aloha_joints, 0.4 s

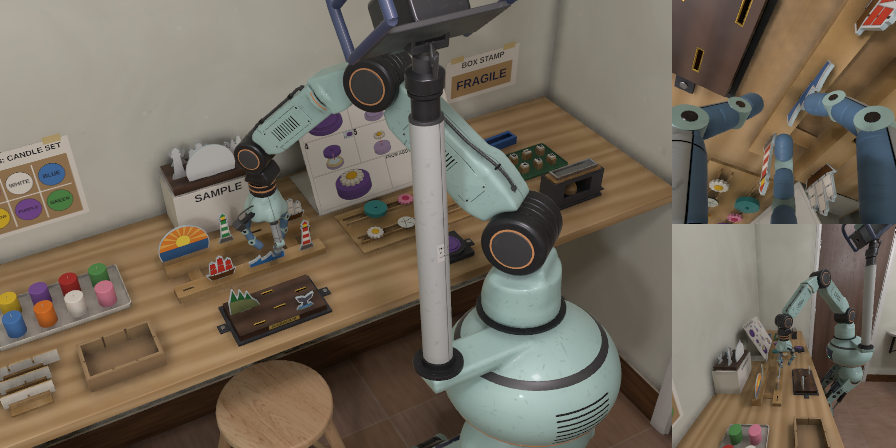R joints -37 38 90 -8 47 41, 422 327 89, -1 -3 -100, 100 2 -1, 40, tips 0 -28 146, 24 14 147, -24 14 146. Torso joints 273. Base. Camera -918 740 1250, 72 -31 -62, -42 -90 -4
[-0.644, 0.668, 1.577, -0.137, 0.814, 0.719, 0.28, 0.000, -0.028, 0.146, 0.024, 0.014, 0.147, -0.024, 0.014, 0.146, 0.273, 0.000, 0.000, 0.000]

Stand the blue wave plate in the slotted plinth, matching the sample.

[-0.608, 0.747, 1.492, -0.109, 0.798, 0.661, 0.28, 0.000, -0.029, 0.146, 0.024, 0.014, 0.147, -0.024, 0.014, 0.147, 0.273, 0.000, 0.000, 0.000]
